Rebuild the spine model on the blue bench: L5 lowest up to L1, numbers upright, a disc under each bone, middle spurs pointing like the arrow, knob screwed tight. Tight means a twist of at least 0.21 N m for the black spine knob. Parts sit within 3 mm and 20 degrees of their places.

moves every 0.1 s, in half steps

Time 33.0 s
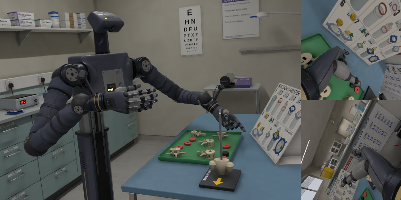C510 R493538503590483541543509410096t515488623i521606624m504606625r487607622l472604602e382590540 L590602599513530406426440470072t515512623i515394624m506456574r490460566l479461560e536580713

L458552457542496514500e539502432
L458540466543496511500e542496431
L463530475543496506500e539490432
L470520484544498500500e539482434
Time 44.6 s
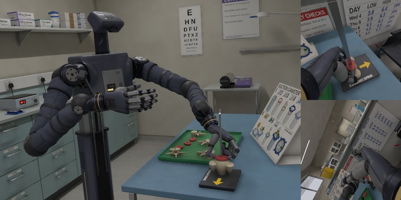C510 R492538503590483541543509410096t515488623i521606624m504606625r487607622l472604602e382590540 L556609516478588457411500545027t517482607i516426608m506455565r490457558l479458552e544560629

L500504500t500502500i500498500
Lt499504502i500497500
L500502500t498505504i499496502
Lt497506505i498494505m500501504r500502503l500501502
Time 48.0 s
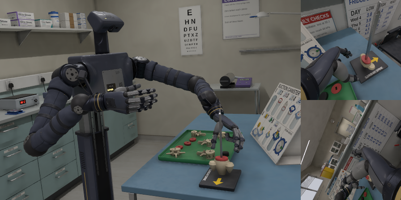C510 R492538503590483541543509410096t515488623i521606624m504606625r487607622l472604602e382590540 L563603533471587459418500557073t515496625i524409626m506407626r490460566l479461560e556557648

L500500544491548509500t500495500i500503500m500504500r500500499l500499499
L500500544491550511500i500503500m500505500r500499500l501500500
L503500543491550511500t500496500i500503500m500505500
L503502543492550512500t500498500i500503500m500504500
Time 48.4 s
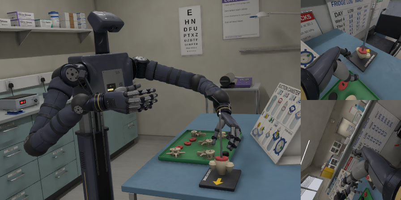C510 R493538503590483541543509410096t515488623i521606624m504606625r487607622l472604602e382590540 L562603541455583466439499580065t515492625i524412626m506412626r490460566l479461559e558557657

L500506544494552513500i500499500m500501500
L496510547495558511500t500493500i500503500m500503499r500500498l500500499
L494512548497562507500t500501500i500499500m500501500r500501500l499500500
L493514550497562501500t500495500i500503500m500504500r500500499l500500499
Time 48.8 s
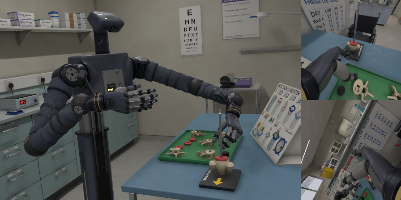C510 R493538503590483541543509410096t515488623i521606624m504606625r487607622l472604602e382590540 L561604553437577488481499598059t515489625i524413626m506416625r490460565l479461559e556562655

L492516547499558497500t500503500m500499500r500500501l500500501
L494516541500554496500m500499500
L496512533502544496500
L496508523502530496500
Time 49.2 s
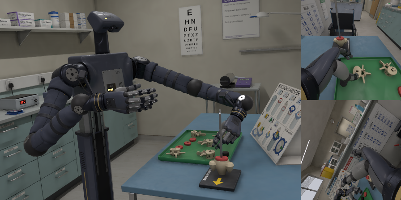C510 R492538503590483541543509410096t515488623i521606624m504606625r487607622l472604602e382590540 L560607563439578512519500598061t515491625i524415626m506415625r490460566l479461560e553561645

L498506514501518498500
hold
hold
hold
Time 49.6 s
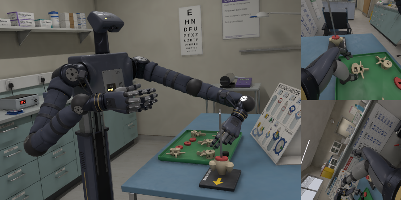C510 R492538503590483541543509410096t515488623i521606624m504606625r487607622l472604602e382590540 L560608565440578516527500596061t515491625i523415626m506415625r490460566l479461560e552560642

hold
L491508500
L484518502
L480532504
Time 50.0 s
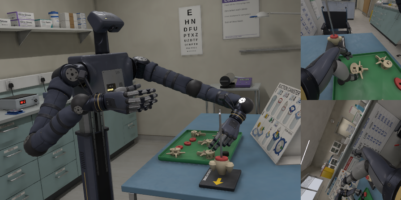C510 R492538503590483541543509410096t515488623i521606624m504606625r487607622l472604602e382590540 L558611565440579517527500596061t515491625i523415626m506415625r490460566l479461560e552561643

L483540503501498498500
L488542501
L496534500500500500500t500497500i500503500m500504500
L499524502t500489500i500510500m500512500
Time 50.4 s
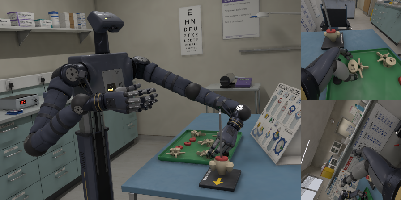C510 R492538503590483541543509410096t515488623i521606624m504606625r487607622l472604602e382590540 L556618566441579517526499596060t515491625i523416626m506416625r490460566l479461560e551565644

L500512500i500511500m500512500
Lt500490500i500511500m500507500
Lt500501500i500501500m500501500
Lt501490498i499505498m500504498r500500499l500500498
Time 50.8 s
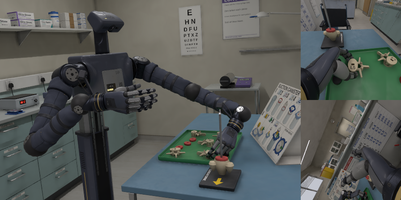C510 R492538503590483541543509410096t515488623i521606624m504606625r487607622l472604602e382590540 L556620565441579517526500596046t515485625i524423626m506425626r490460566l479461560e550566643

Lt501480496i499509498m500509497r500500497l501500497
Lt502473493i499513497m500511496
Lt502475494m500511497r500500497l501499497
Lt502474494i498515497m500513496r500500497
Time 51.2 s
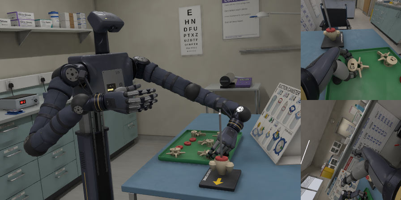C510 R492538503590483541543509410096t515488623i521606624m504606625r487607622l472604602e382590540 L556620565441579517526499596042t515482624i524424625m506426625r490460563l479461556e550566643

Lr500500497l501500498
Lr500500497l500500498
L500492500
L500484500t503474494r500500497l500500498e509488509
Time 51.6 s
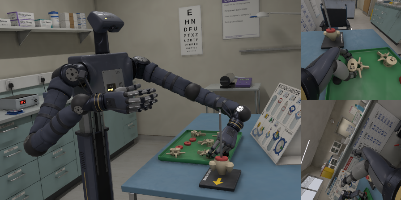C510 R493538503590483541543509410096t515488623i521606624m504606625r487607622l472604602e382590540 L556619565441579517526499596042t514482624i524424625m507426625r490460560l479460554e550566643

L500468500501500503500
L502454501502498505500r500499498l500499498
L503442497502488514500
L506432492504476521500
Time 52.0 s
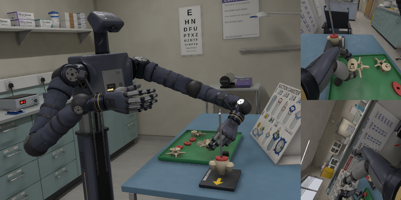C510 R492538503590483541543509410096t515488623i521606624m504606625r487607622l472604602e382590540 L556608565434574514520500598042t514482624i524424625m507426625r491459557l479460552e553563646

L508424486503464528500t504474494r499499499l500499499
L512418483502452529500
L512416483500446524500e523492581
L509414484497442516500r500499499e524486588
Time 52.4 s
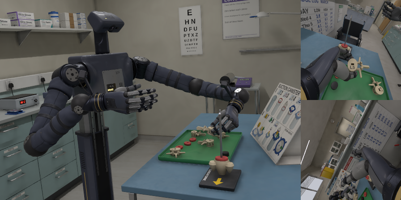C510 R493538503590483541543509410096t515488623i521606624m504606625r487607622l472604602e382590540 L558590560421561489485499599042t515482624i524424625m507426625r490458557l478459551e557561658

L507410484498442510500
L504410482498442505500
L505412480499442502500
L503414479499444502500
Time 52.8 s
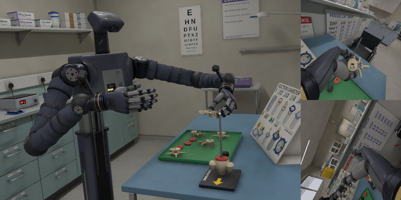C510 R492538503590483541543509410096t515488623i521606624m504606625r487607622l472604602e382590540 L560572555432559456445499584042t515482624i524424625m507426625r490458556l478459551e561554673

L504420477500448500500
L502428477500450500500e511446505
L505438465503452499500e505470478
L512452448507450494500
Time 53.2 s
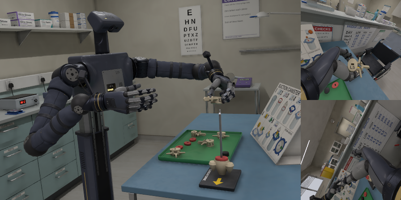C510 R492538503590483541543509410096t515488623i521606624m504606625r487607622l472604602e382590540 L561559549449560438422499563042t515482624i524424625m507426625r490458556l478459551e564543675

L521466428513450491500
L526480413520452489500
L524490408526454490500
L522494411527458493500e462456365
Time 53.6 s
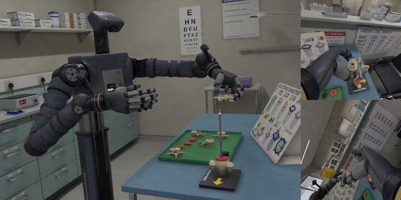C510 R493538503590483541543509410096t515488623i521606624m504606625r487607622l472604602e382590540 L567554530480573434404500529042t515482624i524424625m507426625r490458556l478459551e561538651

L519496429522466495500e460458390
L513496456515476496500
L508498477508486497500
hold
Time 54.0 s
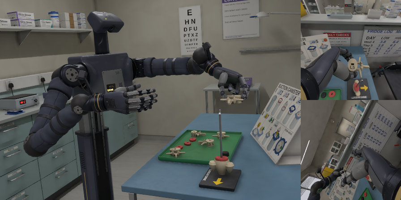C510 R492538503590483541543509410096t515488623i521606624m504606625r487607622l472604602e382590540 L570553521491579439401500515042t515482624i524424625m507426625r490458556l478459551e554531634

hold
hold
hold
L488502497502498501500
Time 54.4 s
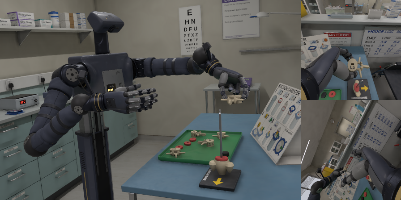C510 R493538503590483541543509410096t515488623i521606624m504606625r487607622l472604602e382590540 L570553521492579439401500514042t515482624i524424625m507426625r490458556l478459551e554531634

L475502493502496501500
L454500486503494499500
L442500483503492497500
L444504483503492499500
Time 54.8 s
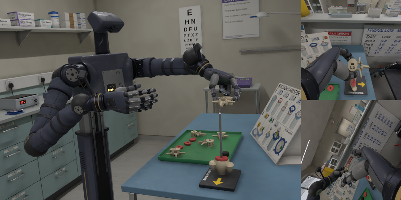C510 R492538503590483541543509410096t515488623i521606624m504606625r487607622l472604602e382590540 L560554518495580441400501509042t515482624i524424625m507426625r490458556l478459551e551531629

L458510490503494499500
L480512495
L494510499
hold
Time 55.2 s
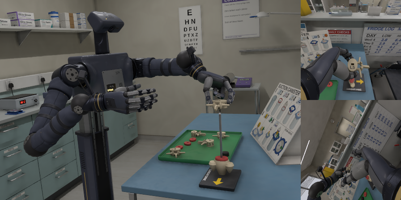C510 R493538503590483541543509410096t515488623i521606624m504606625r487607622l472604602e382590540 L556556517497581441400501507042t515482624i524424625m507426625r490458556l478459551e549531626

L499502502
hold
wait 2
L502502501
L502504501
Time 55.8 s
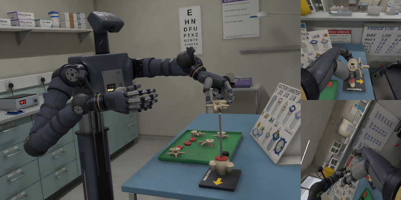C510 R492538503590483541543509410096t515488623i521606624m504606625r487607622l472604602e382590540 L556556517496581441400501508042t515482624i524424625m507426625r490458556l478459551e549532626

L502506501
L499508502
L499508502
L500506500
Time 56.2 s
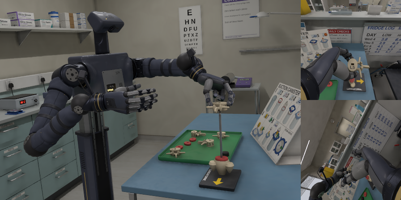C510 R492538503590483541543509410096t515488623i521606624m504606625r487607622l472604602e382590540 L556558517496581441400501508042t515482624i524424625m507426625r490458556l478459551e549533626

L500504500
hold
hold
hold
L500504500
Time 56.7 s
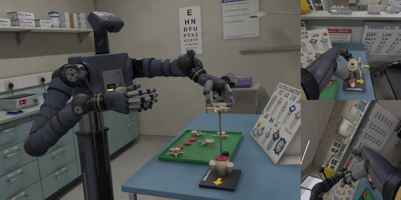C510 R492538503590483541543509410096t515488623i521606624m504606625r487607622l472604602e382590540 L556559517496581441400501508042t515482624i524424625m507426625r490458556l478459551e549533626

L500512500e502500505
L499532502e502512505
L499550502e501524503
L500572500e500534504
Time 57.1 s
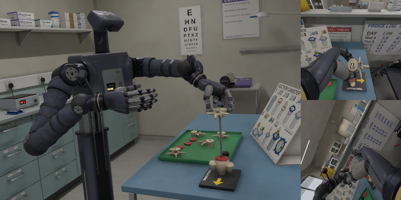C510 R492538503590483541543509410096t515488623i521606624m504606625r487607622l472604602e381590540 L556565517496581441400501508042t515482624i524424625m507426625r490458556l478459551e549536626

L502584501e498542504
L500590500e496546505
L499590502e494546504
L499590502e491546500
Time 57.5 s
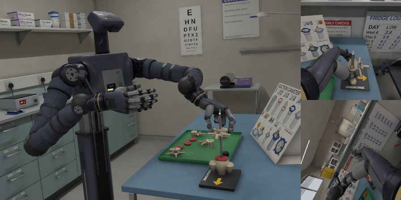C510 R492538503590483541543509410096t515488623i521606624m504606625r487607622l472604602e382590540 L556584517496581441400501508042t516482624i524424625m507426625r490458556l478459551e548545627

L500584500e489542500
L500570500e489534500
L498552499t501480496i499511498m499510497e490528502
L497530501t500493499i500504499m500503499e494516499
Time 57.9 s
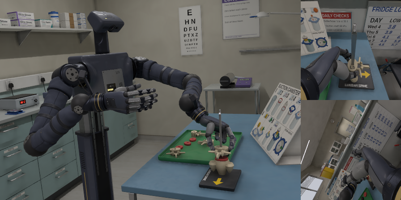C510 R492538503590483541543509410096t515488623i521606624m504606625r487607622l472604602e382590540 L556599517496581441400501508042t515482624i524424625m506426625r490458556l478459551e546553627

L499512502t500501500i500499500m500499500e498506499
Lt500502500i500498500m501498500
L500502500t500503500i500497500m500497500
L500500500t501504500i500496500m500496500
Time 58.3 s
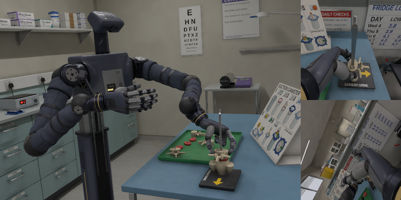C510 R493538503590483541543509410096t515488623i521606624m504606625r487607622l472604602e382590540 L556601517496581441400501508047t515485624i524422625m507424625r490458556l478459551e546554627

Lt500505500i500495500m500494500r500500503l500500503
Lt500503500i500498500r500501504l500501503
Lm500497500r500500505l501502506
L500498500r500500504
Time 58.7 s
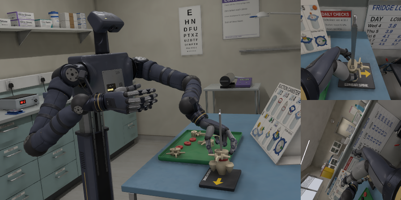C510 R492538503590483541543509410096t515488623i521606624m504606625r487607622l472604602e382590540 L556601517496581441400501508056t515489624i524418625m507418625r490458560l478460555e546554627

L499492502r500500504l500500503
L500484504r500500502l500500502
L501478518r500500502l500500502
L502476534
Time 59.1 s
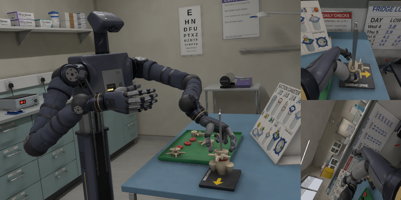C510 R492538503590483541543509410096t515488623i521606624m504606625r487607622l472604602e382590540 L556599518497581441400501507056t515489624i524418625m507418625r490458564l478460558e547553628

L505478553r500501501
L506482564r500501501e535492558
L506488555e529490548
L503492537r500501501e518492532
